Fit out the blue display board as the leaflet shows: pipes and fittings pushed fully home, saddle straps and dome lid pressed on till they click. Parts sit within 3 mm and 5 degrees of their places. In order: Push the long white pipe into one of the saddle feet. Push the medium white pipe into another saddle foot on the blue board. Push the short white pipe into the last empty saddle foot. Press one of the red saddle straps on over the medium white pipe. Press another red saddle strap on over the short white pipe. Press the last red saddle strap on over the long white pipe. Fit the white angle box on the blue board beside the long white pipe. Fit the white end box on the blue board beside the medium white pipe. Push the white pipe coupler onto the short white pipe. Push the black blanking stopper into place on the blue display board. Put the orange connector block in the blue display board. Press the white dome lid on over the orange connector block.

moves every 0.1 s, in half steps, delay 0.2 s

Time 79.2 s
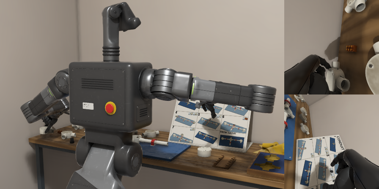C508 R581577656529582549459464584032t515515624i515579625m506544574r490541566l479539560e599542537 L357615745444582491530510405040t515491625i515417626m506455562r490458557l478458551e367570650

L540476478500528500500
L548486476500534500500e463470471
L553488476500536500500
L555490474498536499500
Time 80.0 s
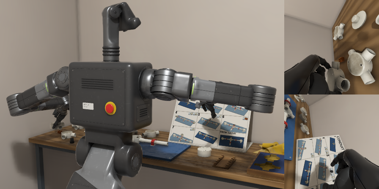C508 R581577656529582549459464584032t515515624i515579625m506544574r490541566l479539560e599542537 L376608736446582516486510402041t515491625i515417626m506455562r490458556l478458551e355561640

L577496464501538498500
L581498463499536498500e493492490
L583498463498536499500e494488498
L584498462500536500500e496488501
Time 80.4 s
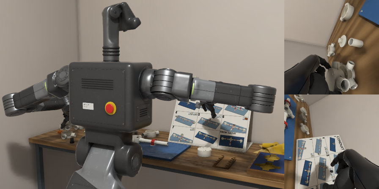C508 R581577656529582549459464584032t515515624i515579625m506544574r490541566l479539560e599542537 L392607729453582531458511410041t515491625i515417626m506455562r490458556l478458551e352560634

L586500460500538500500
L586500462500538500500
L583498463500536500500
L583498463498536499500
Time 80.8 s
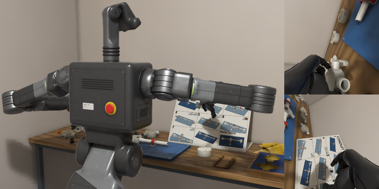C508 R581577656529582549459464584032t515515624i515579625m506544574r490541566l479539560e599542537 L411607721463582543435510425041t515491625i515417626m506455562r490458556l478458551e351558634

L584498462499538498500
L583498463501538498500
L585500464500538500500
L585498464498538499500
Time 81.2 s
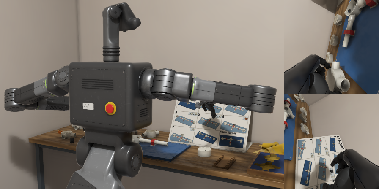C508 R581577656529582549459464584032t515515624i515579625m506544574r490541566l479539560e599542537 L432607712478582553415510449041t515491625i515417626m506455562r490458556l478458551e353555640

L583498463499536498500
L584500462501538498500
L583500463500538500500
L583498465498538499500
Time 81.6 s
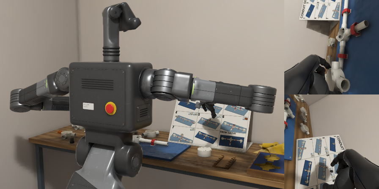C508 R581577656529582549459464584032t515515624i515579625m506544574r490541566l479539560e599542537 L449608705492582556405510471041t515491625i515417626m506455562r490458556l478458551e356557645

L583498465498538499500
L583498463498538499500
L585498464501538498500
L585500466501538498500
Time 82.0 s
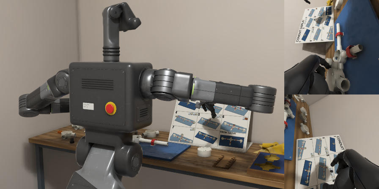C508 R581577656529582549459464584032t515515624i515579625m506544574r490541566l479539560e599542537 L468607697508583556400510500041t515491625i515417626m506455562r490458556l478458551e364564651

L583500465498536499500
L583498465498536499500
L583498463500538500500
L583498465501538498500
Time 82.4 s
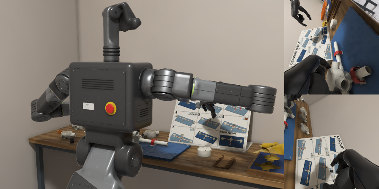C508 R581577656529582549459464584032t515515624i515579625m506544574r490541566l479539560e599542537 L489608688525583551405510531041t515491625i515417626m506455562r490458556l478458551e379573660

L583498465499538498500
L583498465498538499500
L580498467500536500500
L578498468500536500500
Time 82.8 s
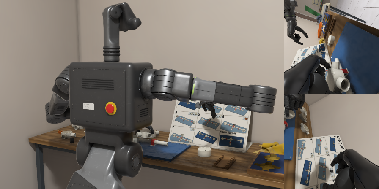C508 R581578656529582549459464584032t515515624i515579625m506544574r490541566l479539560e599542537 L509608679539583541418510557041t515491625i515417626m506455562r490458556l478458551e395576667

L571498470500538500500
L566498473500538500500
L559500475499536498500
L552500477499536498500
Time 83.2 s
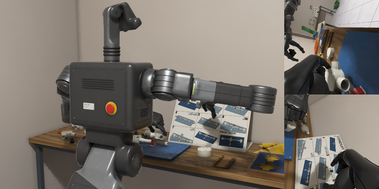C508 R582578656529582549459464584032t515515624i515579625m506544574r490541566l479539560e599542537 L525608672548583529437510577041t515491625i515417626m506455562r490458556l478458551e413577672

L549502481500536500500
L549502481500536500500
L547504482500536500500
L540508484500532500500t499482498i502517498r500499500
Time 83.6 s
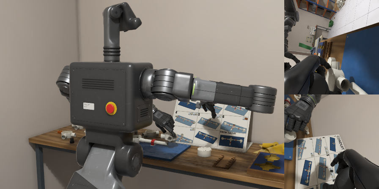C508 R582578656529582549459464584032t515515624i515579625m506544574r490541566l479539560e599542537 L536609668554583516458510590041t515491625i515417626m506455562r490458556l478458551e425577673

L528514489501524498500
L516520494501518498500
L502526501502510501500
L493526502502504501500
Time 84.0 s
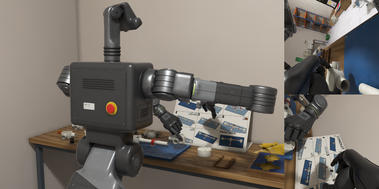C508 R582578656529582549459464584032t515515624i515579625m506544574r490541566l479539560e599542537 L545612665557582503478511597040t514491624i515417626m506455562r490457556l478458551e439576671

L491520504
L493512502t502482499
hold
hold
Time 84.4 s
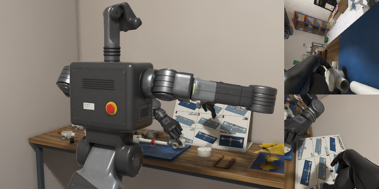C508 R581578656529582549459464584032t515515624i515579625m506544574r490541566l479539560e599542537 L544617665556583502482510598040t514491624i515417626m506455562r490457556l478458551e441578670

hold
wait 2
L494496500
hold
hold
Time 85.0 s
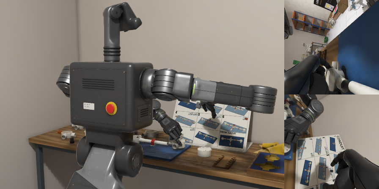C508 R582578656529582549459464584032t515515624i515579625m506544574r490541566l479539560e599542537 L544617665556583502482510598041t514492625i515417626m506455562r490457556l478458551e441578670

hold
L496502499
L494506500
L491508502498500501500t503482498
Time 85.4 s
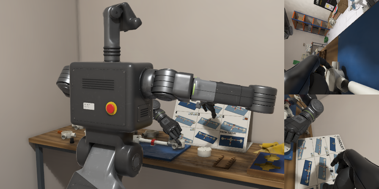C508 R582578656529582549459464584032t515515624i515579625m506544574r490541566l479539560e599542537 L543618665556583502482510598041t514492625i515417626m506455562r490457556l478458551e441578670

L491506502
L491504502
L489502503
L486500504
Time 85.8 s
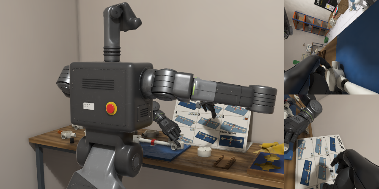C508 R582578656529582549459464584032t515515624i515579625m506544574r490541566l479539560e599542537 L542619666556583501481511598040t516491624i515417625m506455562r490457556l478458551e440579669

L484498506
L480498511
L477500514t503485499
L481498507
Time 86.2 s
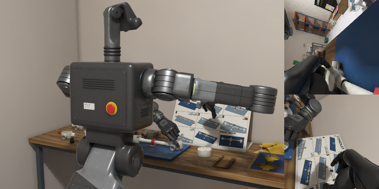C508 R582578656529582549459464584032t515515624i515579625m506544574r490541566l479539560e599542537 L540619666556583501482511598040t514490624i515416625m506455562r490457556l478458551e439579669

L486496504
hold
L493498502
hold
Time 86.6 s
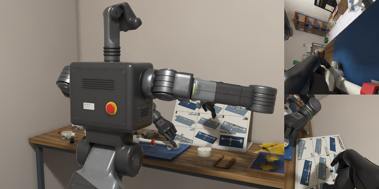C508 R582578656529582549459464584032t515515624i515579625m506544574r490541566l479539560e599542537 L537619668556583501482511598040t514490624i515416625m506455562r490457556l478458551e436579670

hold
L496498501t502492500i500509500
L496496499t500501500i500501500
Li500499500
L498496499t500501500i500499500
Lt500502500i500498500
